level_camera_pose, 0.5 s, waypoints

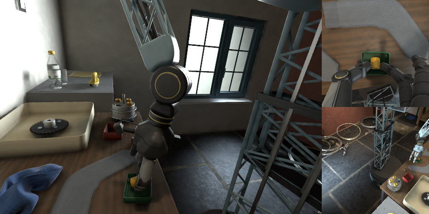R -29 350 365, -22 98 -1, -5 0 100, 23, tips 0 -24 176, 30 104 172, 0 22 177, -30 102 172. Base. Camera 400, 3 35 94, 100 -8 0
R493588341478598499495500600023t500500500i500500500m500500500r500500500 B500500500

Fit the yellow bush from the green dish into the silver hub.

R492586341519598501495500600008t500507498i500491505m500489497r500494503
